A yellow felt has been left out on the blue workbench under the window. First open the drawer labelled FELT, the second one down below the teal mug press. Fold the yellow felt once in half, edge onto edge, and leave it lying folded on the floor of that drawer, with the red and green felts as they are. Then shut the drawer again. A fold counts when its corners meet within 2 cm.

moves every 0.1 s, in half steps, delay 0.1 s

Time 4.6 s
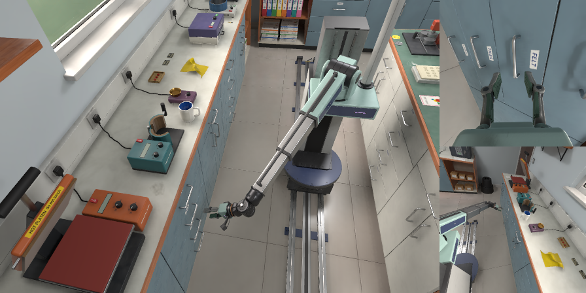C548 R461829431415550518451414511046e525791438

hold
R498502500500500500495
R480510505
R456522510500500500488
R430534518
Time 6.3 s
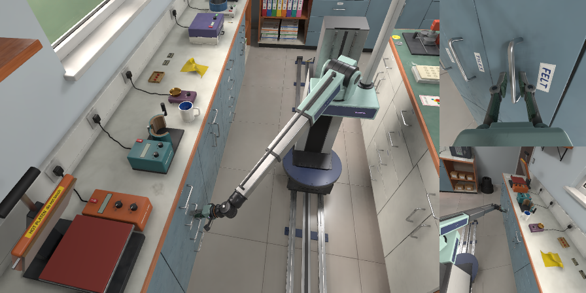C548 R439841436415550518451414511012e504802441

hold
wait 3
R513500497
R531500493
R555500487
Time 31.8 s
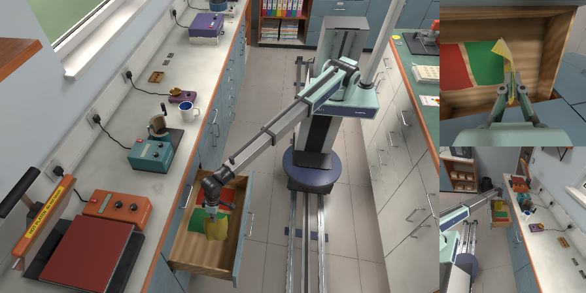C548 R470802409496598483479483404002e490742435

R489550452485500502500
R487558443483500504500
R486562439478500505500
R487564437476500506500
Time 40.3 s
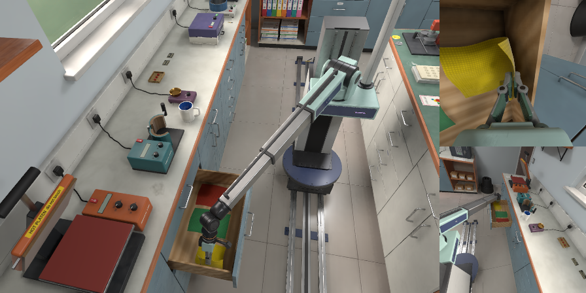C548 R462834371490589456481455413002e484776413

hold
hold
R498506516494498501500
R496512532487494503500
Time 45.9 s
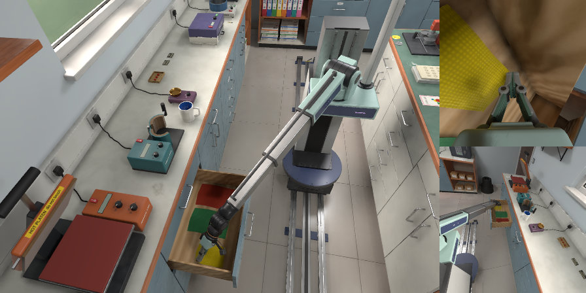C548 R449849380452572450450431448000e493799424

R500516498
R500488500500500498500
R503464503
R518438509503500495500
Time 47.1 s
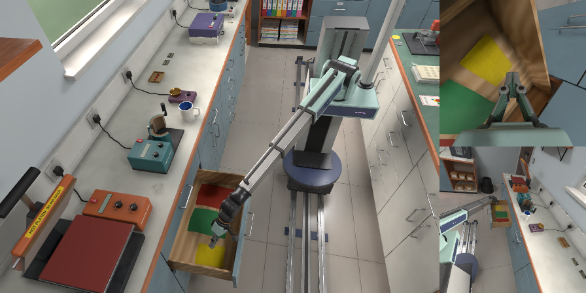C548 R468825388457579456445438444000e508775430

R552444523505500495500
R532466514
hold
R505492503
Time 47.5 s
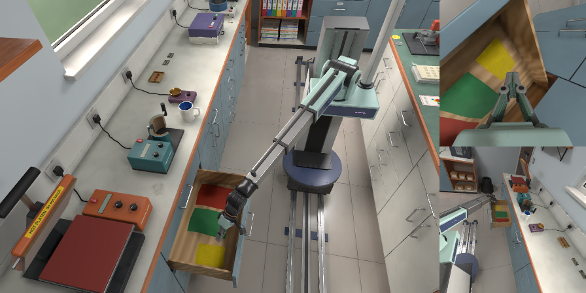C548 R476816392459581458444441442000e515764433

hold
hold
R500500500
R504500499500502500500
R522494501498508501500
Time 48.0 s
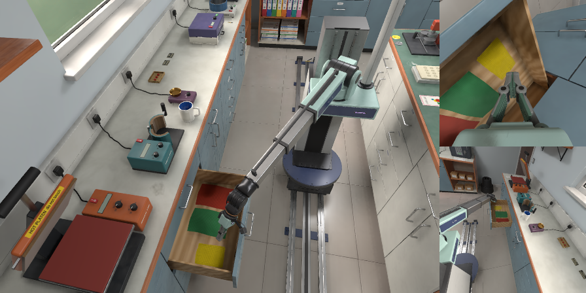C548 R476816392459581458444441442000e516763434

R547488503497518505500
R581478506494528507500
R608472506493538511500
R626466508493544513500
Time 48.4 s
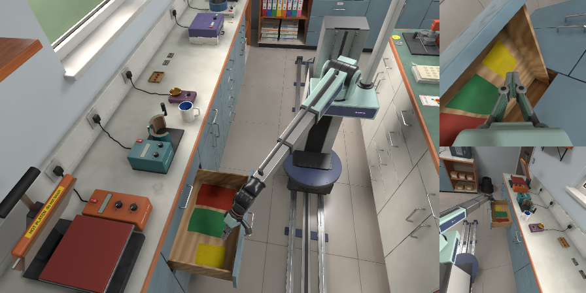C548 R484814393453579461440439449000e524763433

R634464508492548515500
R630470509490550514500
R619484509490552514500
R593516508492552517500
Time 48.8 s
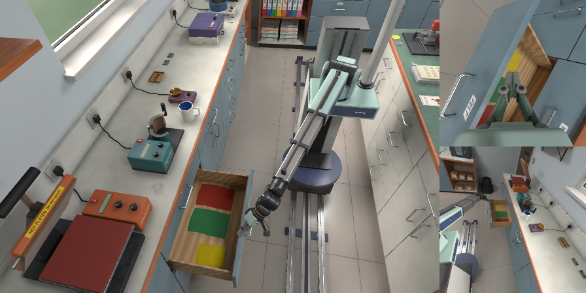C548 R504809394439574471434433467000e549760431

R565548506494550517500
R532580506494548515500
R507594504496544516500
R482586508497536512500
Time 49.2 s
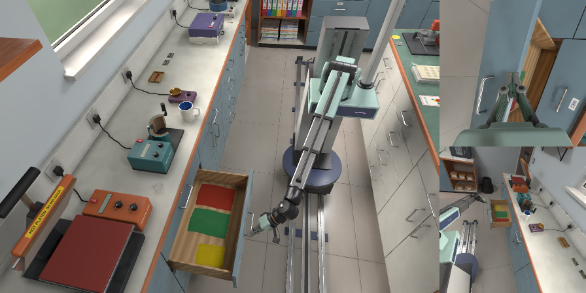C548 R514816395428568487434426487000e565768425

R460564511498524508500
R441536514499514504500
R426516517
R406506520
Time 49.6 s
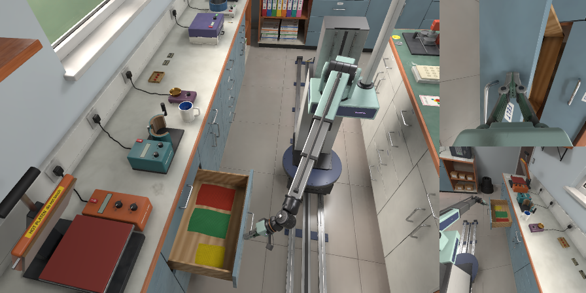C548 R508826397423564496436423496000e564780419

R385506525
R367504529
R357502531
R352502533
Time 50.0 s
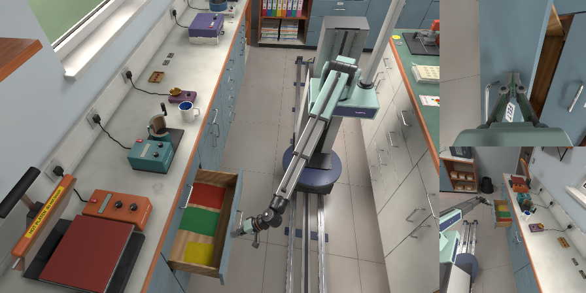C548 R491826400423564496436423497000e550781421

R350500533
R350500533
R350500533
R350500533
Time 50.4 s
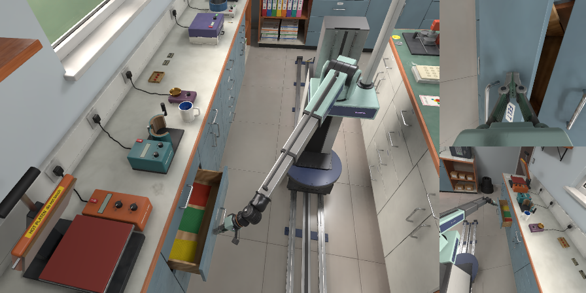C548 R472826404424564496436423497000e530781425

R350500533
R356500533
R365500531
R387500526
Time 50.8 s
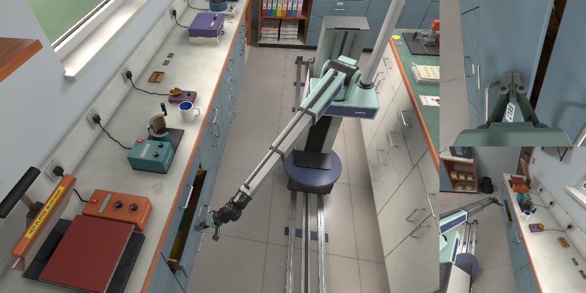C548 R446826410424564496436424497000e509782429

R410500521
R433500514
R450500512
R465500508
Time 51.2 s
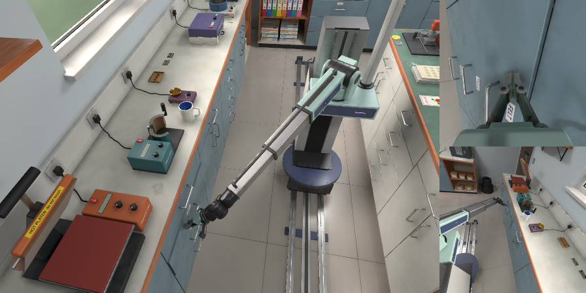C548 R432826413424564496436423497000e494782431

hold
hold
hold
R505498497
R524494494500500502516
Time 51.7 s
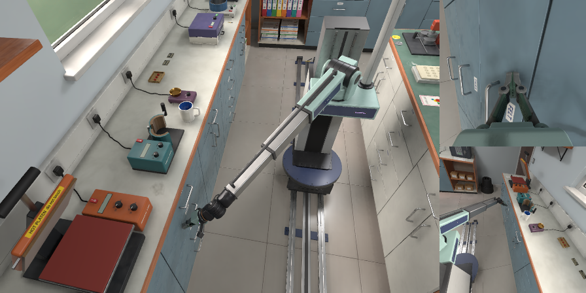C548 R431826413424565496435424497000e492782431

R552486488
R581476481500500502540
R600466477500500500540
R606456479500500500540
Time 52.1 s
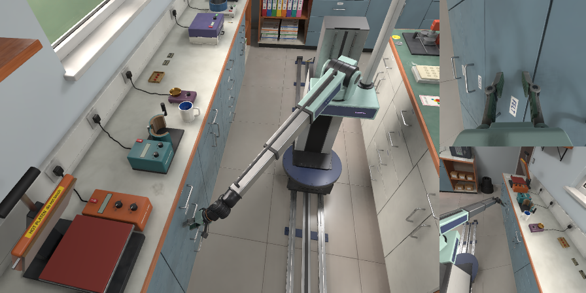C548 R438824412423564496436423497049e497780431

R606452479500500500530
R600454479500500500534
R583460481
R563470485
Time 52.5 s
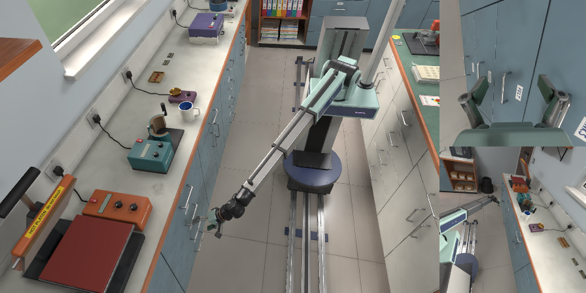C548 R454817408423564496436423497096e512774428

R539480491
hold
hold
hold
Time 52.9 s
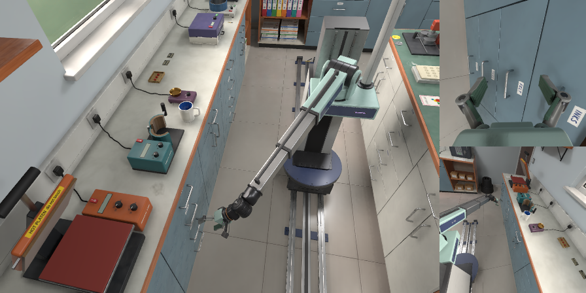C548 R460814407423564496436423497096e520770427

hold
hold
hold
hold
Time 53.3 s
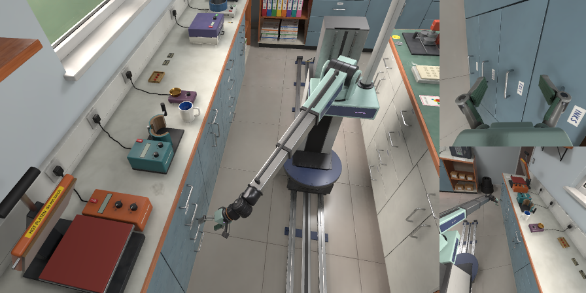C548 R461814407423564496436423497096e520770427

hold
hold
hold
hold
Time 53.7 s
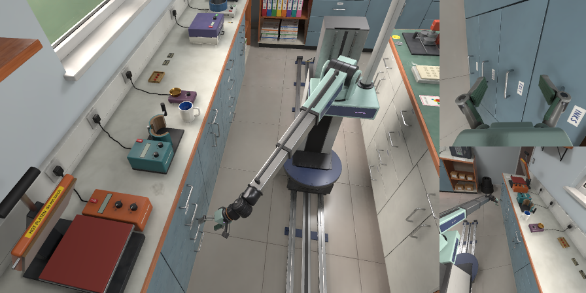C548 R461814407423564496436423497096e520770427

done
